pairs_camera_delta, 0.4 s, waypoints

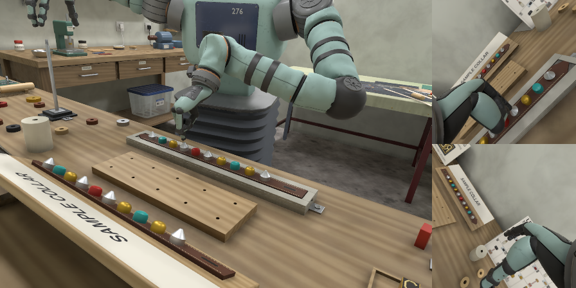R -346 -269 649, -6 92 39, -34 35 -87, 81, tips 13 -10 103, 18 89 104, 3 90 105. L -71 -18 663, -6 92 39, 58 -29 77, 0, tips 18 -37 67, 14 -40 105, 5 -36 63. Camera 299, 6 -92 -39

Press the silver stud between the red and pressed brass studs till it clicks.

R: position x=+0 y=+0 z=+0 rotation rx=+0.0 ry=+0.0 rz=+0.1 | L: position x=+3 y=+9 z=+1 rotation rx=+0.0 ry=+0.0 rz=-0.1 thumb thumb_x=+0 thumb_y=+0 thumb_z=+0 index index_x=+0 index_y=+0 index_z=+0 middle middle_x=+0 middle_y=+0 middle_z=+0
